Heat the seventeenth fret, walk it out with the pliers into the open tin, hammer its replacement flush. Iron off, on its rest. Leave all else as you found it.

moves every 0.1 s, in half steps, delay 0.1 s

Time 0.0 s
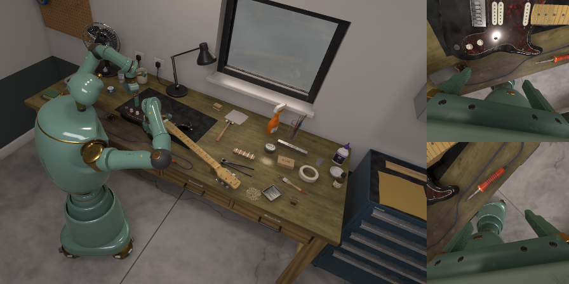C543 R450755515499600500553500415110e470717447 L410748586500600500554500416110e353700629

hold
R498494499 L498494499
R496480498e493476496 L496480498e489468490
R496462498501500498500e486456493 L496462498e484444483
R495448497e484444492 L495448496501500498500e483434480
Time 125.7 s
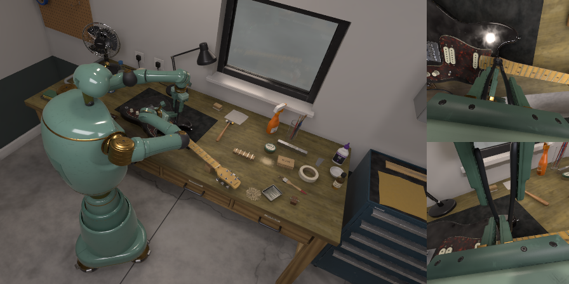C543 R473767588568538562569495428009e486740502 L475756585492600496568502427045e408711586

hold
hold
R499494497 L498488499
R498486499 L498480499
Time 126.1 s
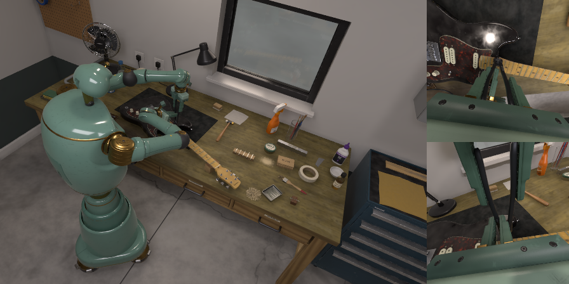C543 R473767588568538562569495428009e486740502 L475756585492600496568502427045e408711586

R500468500 L498462499
R501456498 L498450499
R499468497e504482502 L499458497
R499488497
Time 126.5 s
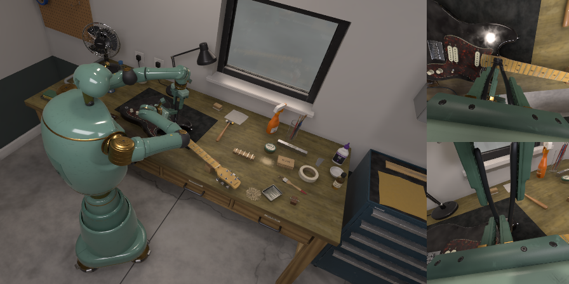C543 R473761588568538562569495428009e487738502 L475750586492600496568502427045e408707584

L498492499502500501500
hold
hold
R492496498494498504500 L493488501496498503500
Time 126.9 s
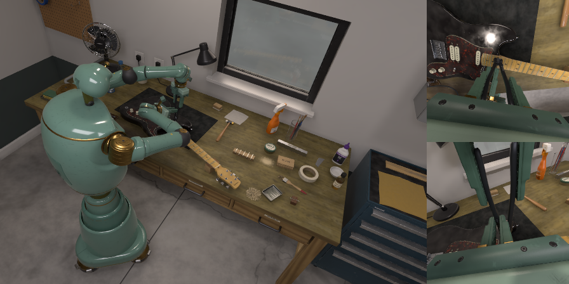C543 R473759588568538562569495428009e487736503 L475748585492600496568502427045e408706584

R485490499490498506500 L487480505493498505500
R481486502489498508500 L484478505492498507500
R480488499489498508500 L484480505492498507500
R481488497489498508500 L485480504492498507500
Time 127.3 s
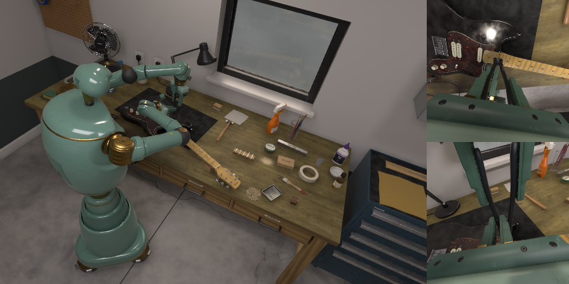C543 R470757588566543561570494429009e486735504 L473746586489599491569501428045e408705583

R481488497490498506500 L487480505494498508500
R487494498 L491486505
hold
hold
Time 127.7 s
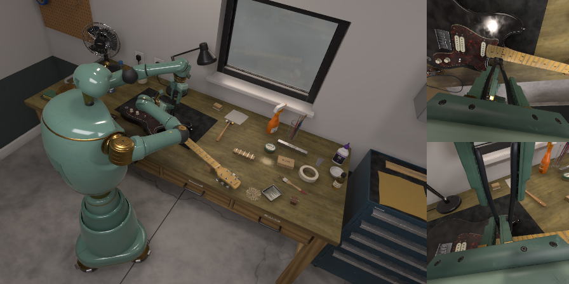C543 R467754588564549560571493430009e485734506 L471743587484598486570501429045e410703581

hold
B501498499
B503494498
B505490497
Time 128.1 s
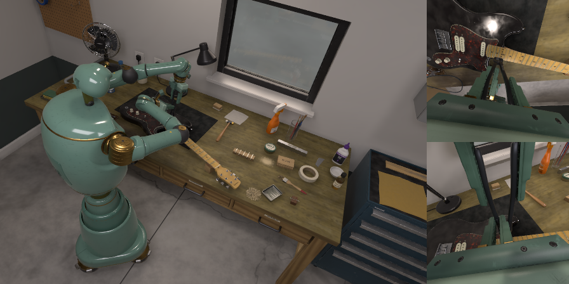C543 R468754588564549560571493430009e486734506 L471743587485598486570501429045e410703581

L503496499502500501500 B507486495
B509481493
B511477492
B512474490
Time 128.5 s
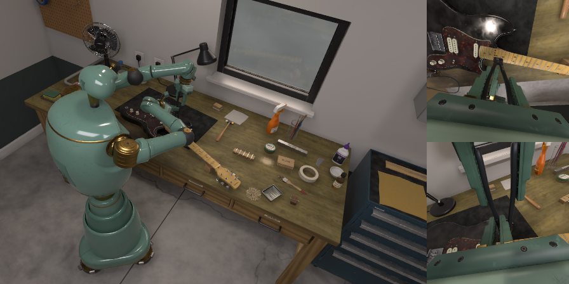C543 R477754584565549558570493429009e492734502 L480743582484598486569501427045e417703578

B514470489
B516466488
B518464487
B519461486
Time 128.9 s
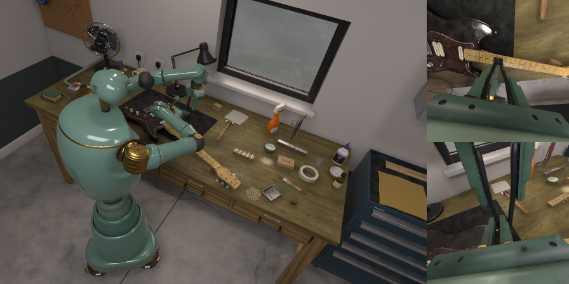C543 R494754575567549556567493426009e505734493 L497743574484598486566501425045e433703572

B520457485
B521455484
B522454483
B523451482
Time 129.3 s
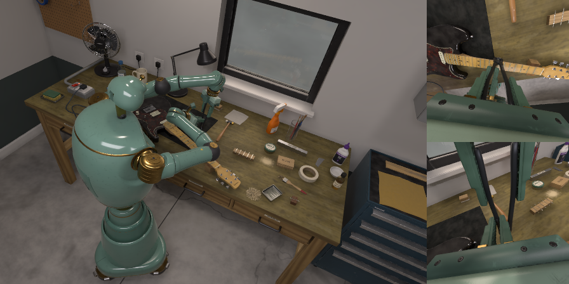C543 R517754562569549553564493423009e524734481 L520743561483598487563501422045e455703562

B524449482
B524448482
B524448481
B525448481
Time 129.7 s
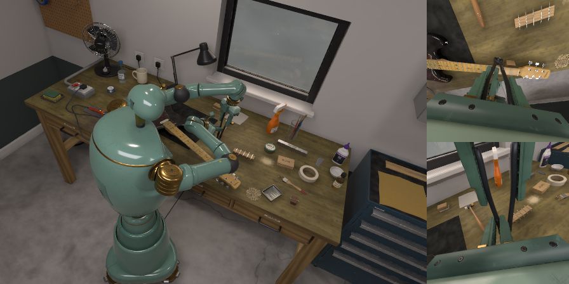C543 R543754546572549549560493420009e545734464 L546743544482598488558501419045e481703549

B524448482
B524448481
B524449482
B524449482
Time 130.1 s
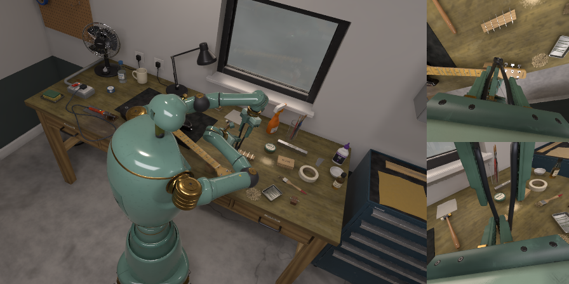C543 R569754527575549545555493417009e566734446 L572743526482598489554501416045e507703534

B523451482
B522454483
L496494503 B521456484
B520458485
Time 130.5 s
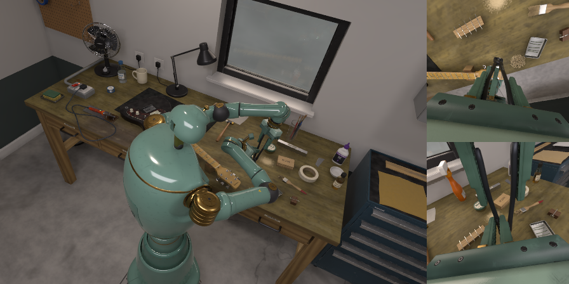C543 R592754509577549541551493414009e586734427 L595743507481598490549501413045e531703519

R496502500499500502500 B519460486
B517463487
B516467488
R494502499 B514470489
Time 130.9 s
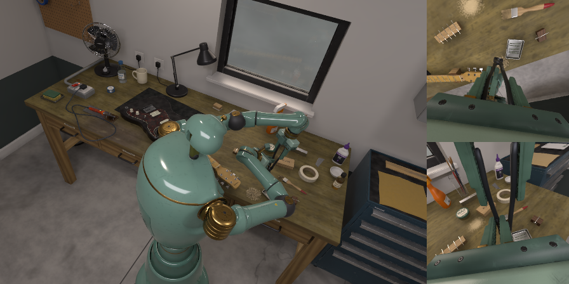C543 R610754494578549538547494412009e600734412 L612743492480598491546501411045e550703505

B512474491
B511478492
B509482493
B507486495
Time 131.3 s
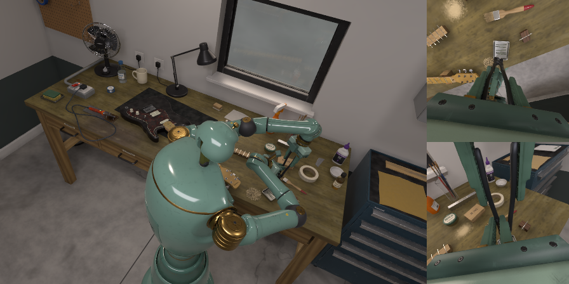C543 R621754484579549536545494411009e610734401 L623743481480598492543501410045e562703496

B505490497
B502495498
hold
hold
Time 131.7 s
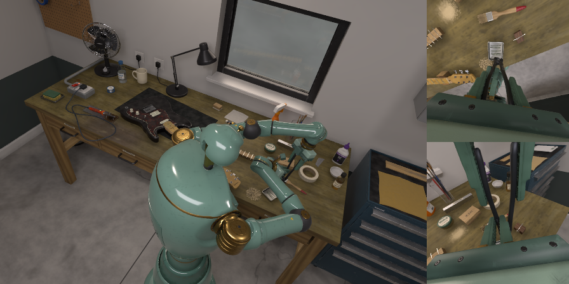C543 R624754480580549535544494410009e614734397 L627743478480598492543501410045e567703492

hold
hold
hold
hold
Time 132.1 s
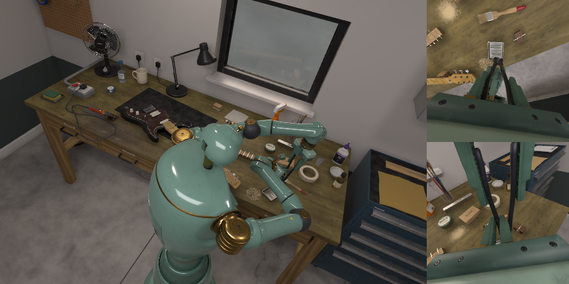C543 R624754480580549535544494410009e614734396 L627743478480598492543501410045e567703492

R498530508500500500500 L497526510
R501564516 L499556520501500498500
R502580519498502504500 L501574525
R501578516e488526512 L500572522
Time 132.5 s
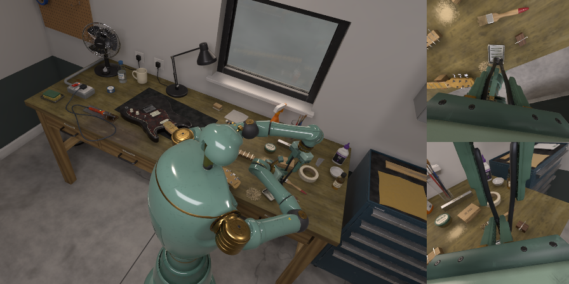C543 R624762483580549535544493410009e613737397 L627751480482598491543500410045e567707497

R499566506e490518506 L498558513
R498552499 L497544505502502501500
R497544496 L496538503
R499542497 L496534503
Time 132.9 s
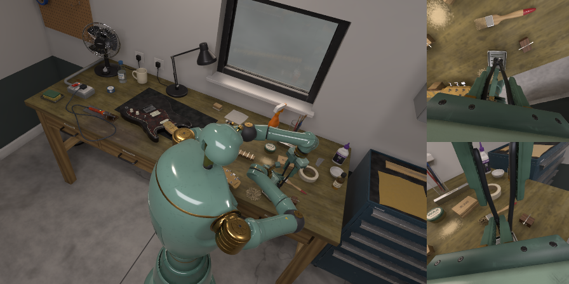C543 R625775484580550535543494410009e610741399 L627764482482598491542500409045e566715500

R498528499499500502500 L498520504
R499512497
hold
L497496501
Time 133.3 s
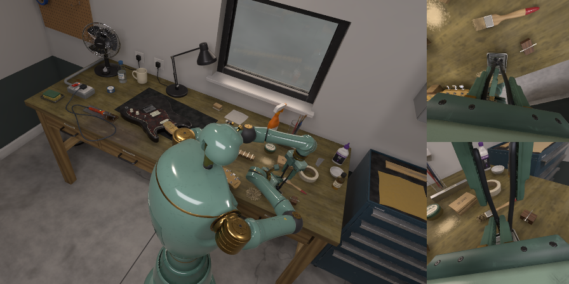C543 R625779485579550535543494410009e609744399 L627768483481598491542500409045e566718501

hold
L497500501502500501540
L497500501502500501540
L497498501502500501540
L498500499502502501524
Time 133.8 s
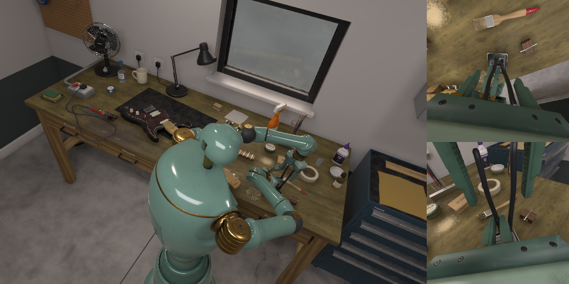C543 R625780484579551534543493410009e609744399 L627768483481598491542500409084e566718501

hold
hold
hold
L498498499
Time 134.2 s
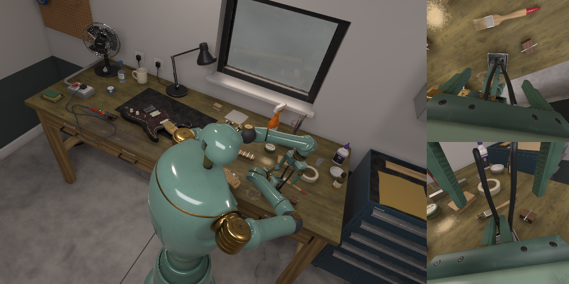C543 R625780484579551534543494410009e609744399 L627768483481598492542501409108e566718500

hold
hold
hold
hold
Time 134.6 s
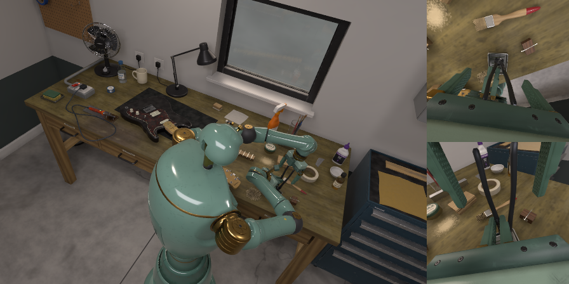C543 R625779484579551534543494410009e609744399 L627768483481598492542501409108e566718500

hold
hold
hold
R497478501496500498500 L496480503498498499482
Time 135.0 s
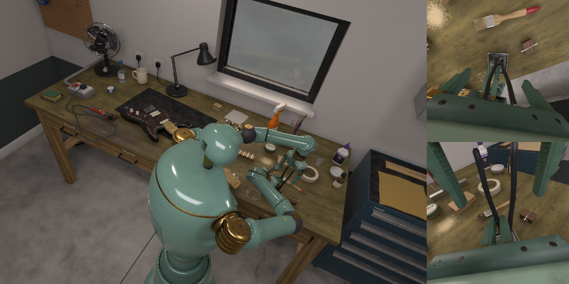C543 R625779484579551534543494410009e609744399 L627768483481598492542501409108e566718500

R496460503495498497500 L495460506495498497500
R496452505495498497500e504476511 L494450508493498496500
R497452505494500495500e503474513 L494452508493498496490
R496454509488498492500e499476520 L492456512489498495500
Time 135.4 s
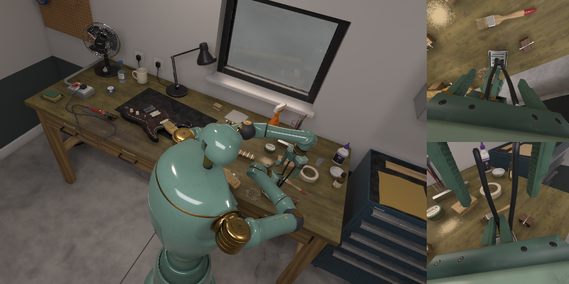C543 R624772485579551533544490411009e610741400 L626760484483598488543497410080e565715503

R493458510484496492500e495478524 L489460517484498492500
R491460513482496491500e491478527 L487460522481496493500
R491464513483498489500e492476525 L488462521481496493500
R494476508490498493500e494486517 L492476512
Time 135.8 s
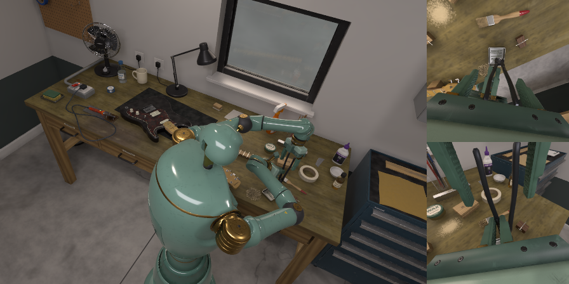C543 R623764488581550530545477414009e609736404 L624752488488597477545484412080e561712512

L496492503496498498500
hold
hold
R498498499 L502460510
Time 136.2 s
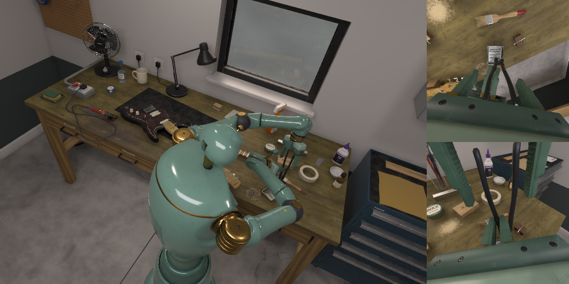C543 R623762488582549529546474415009e608734407 L624750489490596473545480413080e559712516

L507420521
L508404524
L509412522
L504444515
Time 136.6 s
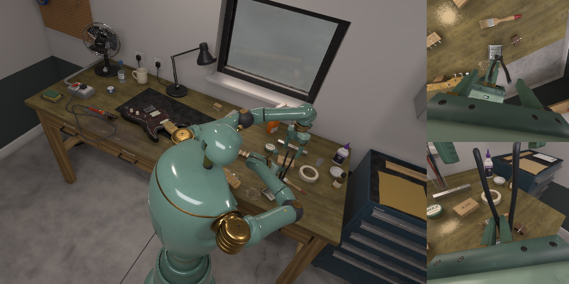C543 R623762488582549529546474415009e608734407 L626734493490596473545480413080e561703510

L500480504
hold
R498498499498500499500
L498498499
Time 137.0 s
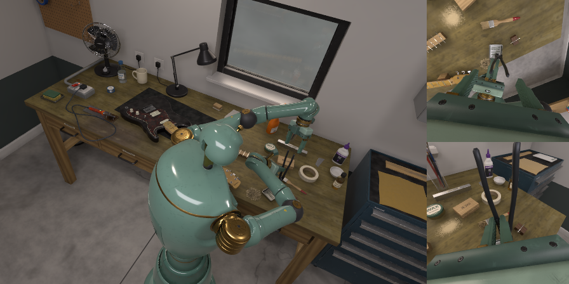C543 R623762488582549529546474415009e608735407 L626730495490596473545480413080e562698504

hold
R502496496499502502500
R511496472495516511500
R523496444489534519500
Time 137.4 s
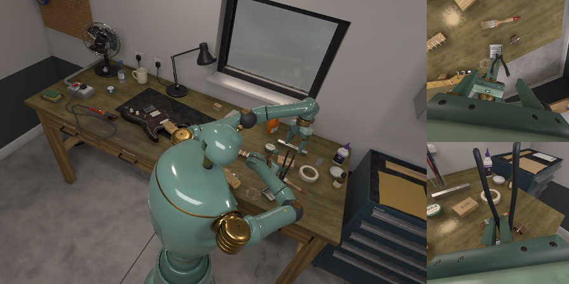C543 R623762487582551527544473415009e608734407 L626729495490596473545481413080e562698504

R527498431487540522500e504492495
R528498429486542524500e513452495
R528496429486542524500e520420492
R526496428488544525500e518408486
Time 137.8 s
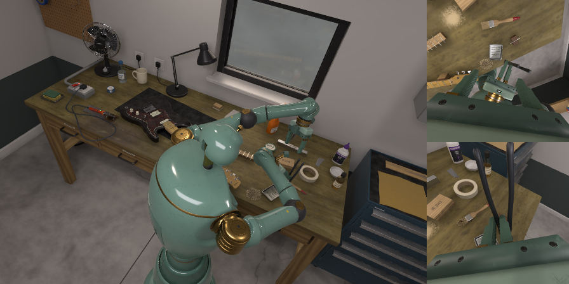C543 R628762473575566498524471407009e610732405 L626729495490596473545481413080e562698504

R524496427492544525500e514410485
R523496426496544527500e512416475
R521500430498544528500e510434471
R522498433501544530500e510448467
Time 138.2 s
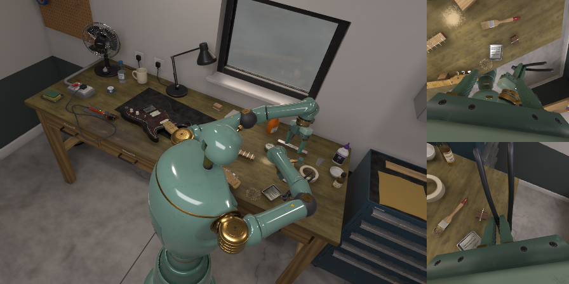C543 R633762458556579475500469405009e613714401 L626729495490596473545481413080e562698504

R521500435504542529500e513470460
R521500435506544528500e516488454
R518502435507544526500e516496454
R517504437508542524500e515496452
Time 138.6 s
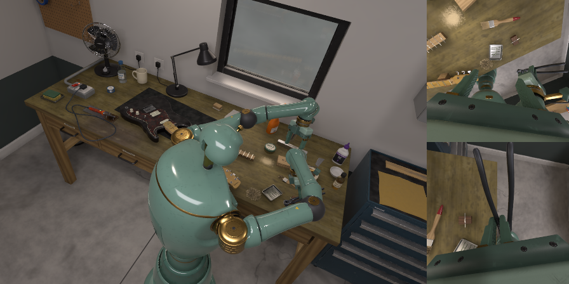C543 R638762445528589465477471407009e616707393 L626729495490596473545481413080e562698504

R519504438511542523500
R520506441513542524500 L499504497502498501495
R518506444514540522500 L501532480507482499500
R516508450515536519500 L502562463513466500496
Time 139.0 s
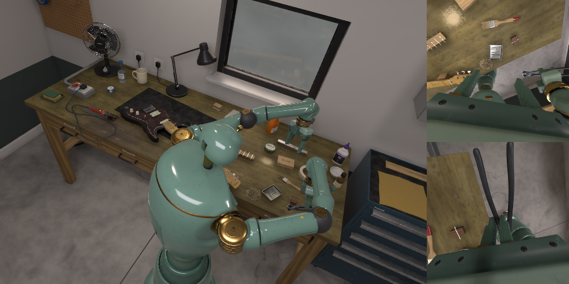C543 R642764432501595469454473416009e619707382 L626731494490596474547482414075e562698504

R517508452519536516500 L502582454518456500500
R520508450522538513500 L503588448518452500495
R524508447526538511500 L502590445518450500500
R525510450530536508500 L501590447518452500496
